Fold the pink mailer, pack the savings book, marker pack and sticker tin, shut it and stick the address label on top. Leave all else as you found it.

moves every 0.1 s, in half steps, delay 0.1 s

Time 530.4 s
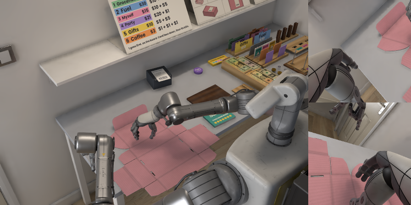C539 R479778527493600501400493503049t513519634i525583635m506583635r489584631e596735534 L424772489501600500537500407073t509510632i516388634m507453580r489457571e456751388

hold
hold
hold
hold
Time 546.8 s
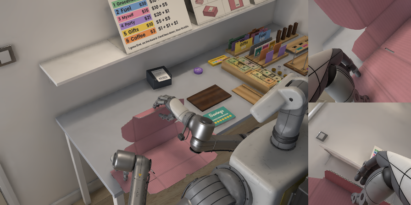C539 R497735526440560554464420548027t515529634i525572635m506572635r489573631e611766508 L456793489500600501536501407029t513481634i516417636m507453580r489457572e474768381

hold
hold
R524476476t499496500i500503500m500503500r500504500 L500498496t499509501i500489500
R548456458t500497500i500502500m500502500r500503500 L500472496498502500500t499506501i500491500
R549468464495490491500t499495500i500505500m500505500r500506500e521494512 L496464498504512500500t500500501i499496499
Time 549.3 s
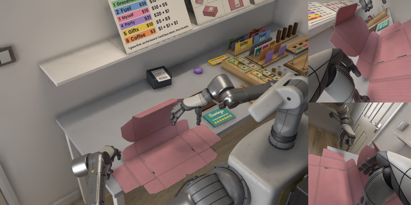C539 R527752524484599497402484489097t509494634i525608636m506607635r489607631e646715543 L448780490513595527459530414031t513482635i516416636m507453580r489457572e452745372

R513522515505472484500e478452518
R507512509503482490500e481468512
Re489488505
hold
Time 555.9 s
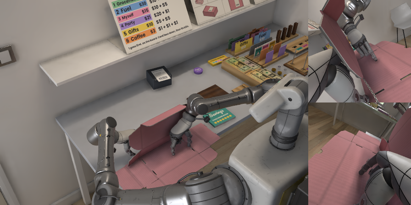C539 R522793524508599486413500450051t511505634i519597636m507547578r489544568e624725542 L474783512534594502422529445027t514480634i516419635m507453580r489457572e456741417

Rm500500498r500500499
Ri497497500 L500502504502496498500i503496501
R508526503t500503500m500500499 L487502513505484494500
Ri497498500 L469508529505480492500i502495501
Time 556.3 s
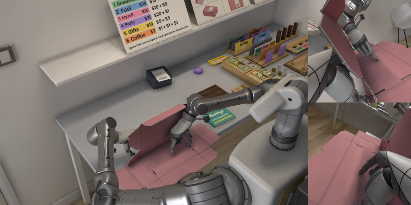C539 R522793524508599486413500450051t511506633i519597635m507547576r489544568e624725542 L473783514535594505425531442029t513481634i517418635m507453580r489457572e456742416

Rt500502501m500500501r500500501 L457520548505484494500
R506526503t500501501 L463522549i499500500
R506528503m500500502 L481512528i498502500
Ri497498500r500500501
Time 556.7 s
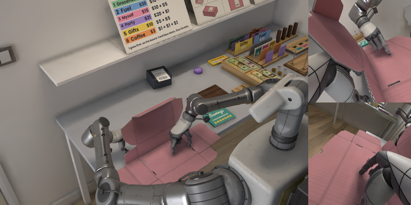C539 R522793524509599486413501450051t511505634i519597635m507547577r489544569e624725542 L466786522537592509430535437030t513481634i517415635m507453580r489457572e459740424

Li499502500
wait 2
Rr500500501
Rm500500501 L498502504
L498504504
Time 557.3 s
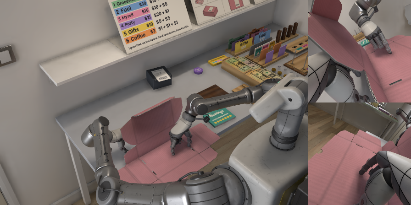C539 R522793524509599486413501450051t511505634i519597635m507547578r489544570e624725542 L466786522537593510430534437030t513481634i516417635m507453580r489457572e459740424

L500502504
hold
hold
L461490488
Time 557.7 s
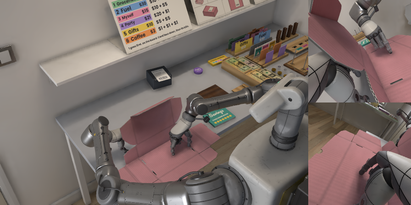C539 R522793524509599486413501450051t511505634i519597635m507547579r489544570e624725542 L466787522537593510430534437030t513481634i516417635m507453580r489457572e459740424

L420476475
L407460461500498500500
L420454450500496502500
L437458438500490502500
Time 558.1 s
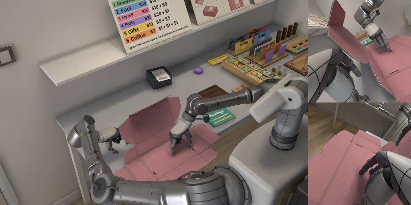C539 R522793524509599486413501451051t511505634i519597635m507547579r489544570e624725542 L449780515536593511431534436030t513481634i516417635m507453580r489457572e453734421

L456468430502482504500e465508396
L486482430503472506500e474526369
L514492437505466507500
L533498445507464507500
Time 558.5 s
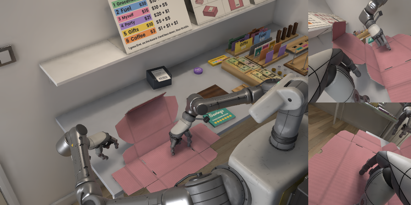C539 R522793524509599486413501451051t511505634i518597635m507547579r489544570e624725542 L444775501529594519442533425030t513481634i516417635m507453580r489457572e447738396

L543500452505464507500
L556506463504462504500
L567512474502462504500
L576516479500462502500
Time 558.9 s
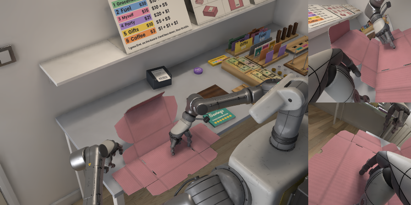C539 R522793524509599487413501451051t511505634i518597635m507547579r489544570e624726542 L454776492518595527463532413030t513481634i516417635m507453580r489457572e451744373

L578514481500464502500
L578514483500464504500e574576465
L576514483500462504500e594590479
L574514483500462504500
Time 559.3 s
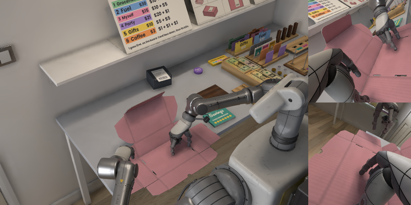C539 R522793524509599486413501451051t511505634i518597635m507547579r489544570e623725542 L469778488508595530487531406030t513481634i516417635m507453580r489457572e465759365

L574516483500462504500
L574516483499462506500
L570514484499464506500
L545508492498476504500
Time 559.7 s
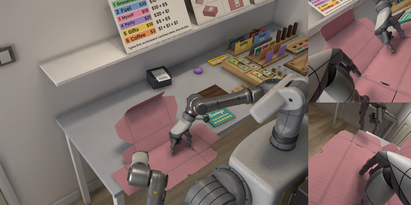C539 R522793524509599487413501451051t511505634i518597635m507547579r489544570e623725542 L485781483496595531514532406030t513481634i516417635m507453580r489457572e490775364

L518504500
hold
L500504502
hold
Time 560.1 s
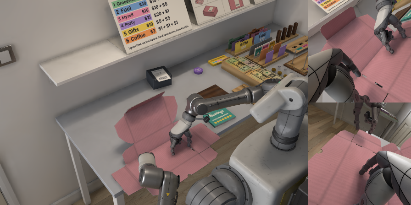C539 R522793524509599487413501451051t511505634i518597635m507547579r489544570e623725542 L486781483495595530515531406030t513481634i516417635m507453580r489457572e494777365

hold
R506530503
R503530506 B498499500
R499530510 B495499500
R495530516498502500500 B492498501
R492530517 B490498501
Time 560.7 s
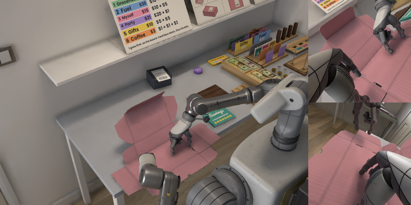C539 R522793524509599486413501451051t511505634i519597635m507547579r489544570e623725541 L487781482495595530515530406030t513481634i516417635m507453580r489457572e496777364

R490530521 B488497501
R488530523 B486497501
R486530525 B485497501
R486530525498502500500 B485497501
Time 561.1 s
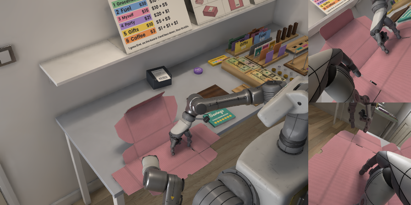C539 R522793524509599486413501451051t511505634i518597635m507547579r489544570e623725537 L490781478495595530516530406030t513481634i516417635m507453580r489457572e500777360

R486530523 B485497501
R486530523 B486497501
R488530521 B487497501
R490530519 B488497501
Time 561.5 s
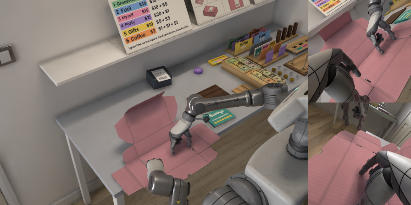C539 R522793524509599486413501451051t511505634i518597635m507547579r489544570e622725533 L495781474494595530516531406030t513481634i516417635m507453580r489457572e505777356

R492530517 B490498501
R497530514 B493498500
R501530508 B495499500
R503530506
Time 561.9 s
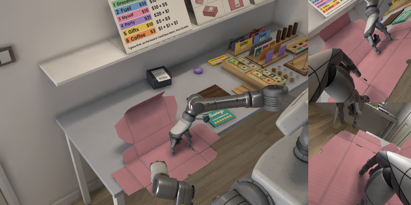C539 R522793524509599486413501450051t511505634i518597635m507547579r489544570e621725530 L498781471494595530516531406030t513481634i516417635m507453580r489457572e507777353

hold
hold
hold
hold
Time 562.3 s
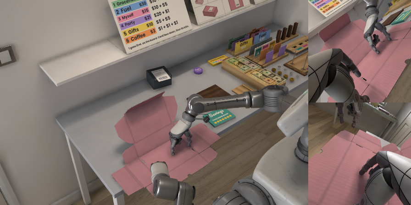C539 R522793524509599486413501450051t511505634i518597635m507547579r489544570e621725530 L498781471495595530516531406030t513481634i516417635m507453580r489457572e507777353

L532508501510506501500
L564516500522510502500
R508530503498502500500 L574524501526512502500
L566534504526510502500
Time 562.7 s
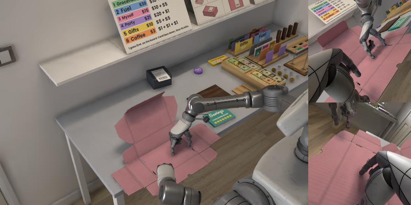C539 R522793524509599486413501451051t511505634i518597635m507547579r489544570e621725530 L508784471495591541510542410030t513481634i516417635m507453580r489457572e517779347

L545556512522506502500
L522570522518502502500
L502552540
L489516553504500500500
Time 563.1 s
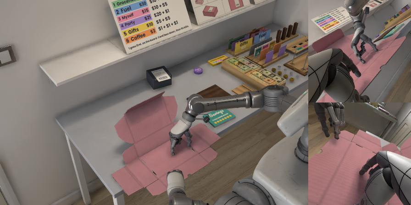C539 R522793524508599486413501451051t511505634i518597635m507547579r489544570e621725530 L514795476495585552507552415030t513481634i516417635m507453580r489457572e528781345

L488480543
L492458525
L490446519498500500500
L484442525496500500500
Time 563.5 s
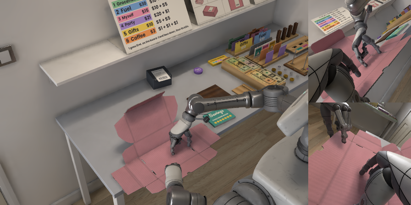C539 R522793524508599486413501451051t511505634i517597635m507547579r489544570e621725530 L512789482495585552507552415035t512487634i516417635m507453580r489457572e524782352

L479444532494500499500t501493500
L474450540492500499500t501491500
L470462547488500499500t502490500
L465474551486500499500t502488500
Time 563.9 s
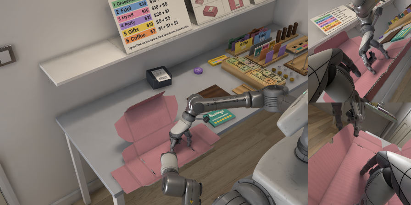C539 R522793524508599486413501452051t511505634i516597635m507547579r489544570e622725530 L506779491496589546508546412035t512487634i516417635m507453580r489457572e514781364

L463486555484500499500t502488500
L463500557480500498500t502488499
L465514555476500498500t502489499
L472518544474500500500t502490499
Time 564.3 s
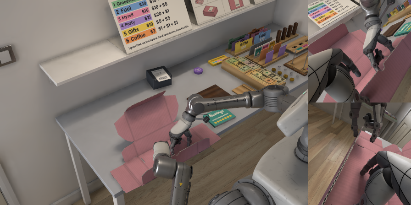C539 R522793524508599487412501452051t511505634i516597635m507547579r489544570e622725530 L499779500498594535508535407030t513482634i516417635m507453580r489457572e503776380

L497504508484500501500
L523488470494500499500
L539490447
L539500443500502500500t501497499
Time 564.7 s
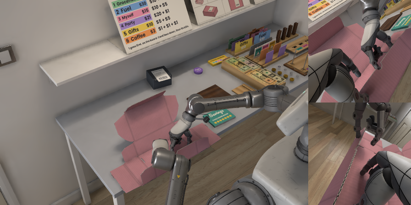C539 R522793524508599487412501452051t511505634i516597635m507547579r489544570e622725530 L502778496498596528509528404024t514476634i516417635m507453580r489457572e502775380

R508528499 L514500453498516500500t500499499
L485494462498528500500t500501500
R508530499 L467488467498536500500t500503500
L465488467498538500500t499503501
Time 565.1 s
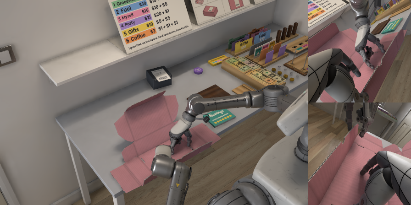C539 R522793524508599487413501452051t511505634i516597635m507547579r489544570e622725530 L502778487502596527492527404025t514476633i516417635m507453580r489457572e493771371

L465488467498538500500t499504500
L467488469498536500500
L467488469498536498500t500503500
L467486469498538498500
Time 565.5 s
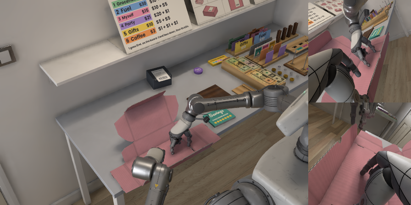C539 R522793524508599487413501452051t511505634i516597635m507547579r489544570e622725530 L494775480509596525464526410029t514480634i516417635m507453580r489457572e476758363

L467486469498538498500
L469488471498534500500
L480492482498522500500
L493496493
